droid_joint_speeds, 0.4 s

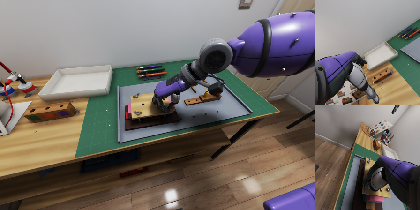R joints 144 59 -120 124 105 -40 -15, 425 -111 104, -1 1 -100, 33 94 1, 0, tips 7 35 124, 20 39 119, 5 58 126, -13 61 124. L joints 140 75 -71 106 87 -94 30, 477 353 328, 0 0 -100, -100 0 0, 96, tips 15 12 123, 21 -106 124, 4 -106 125, -13 -107 122. Torso joints 382. Base. Head -14 48. Camera 177 -19 419, 65 -16 -74, -24 -97 0

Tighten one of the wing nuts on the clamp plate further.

[0.00, 0.00, 0.00, 0.00, 0.00, 0.00, 0.00, 0.81, 0.014, -0.025, 0.002, 0.003, 0.058, 0.012, 0.000, 0.022, 0.000, 0.001, 0.022, -0.005, 0.00, 0.00, 0.00, 0.00, 0.00, 0.00, 0.00, 0.00, 0.000, 0.000, 0.000, 0.000, 0.000, 0.000, 0.000, 0.000, 0.000, 0.000, 0.000, 0.000, 0.000, 0.000, 0.000, 0.000, 0.00, 0.00]
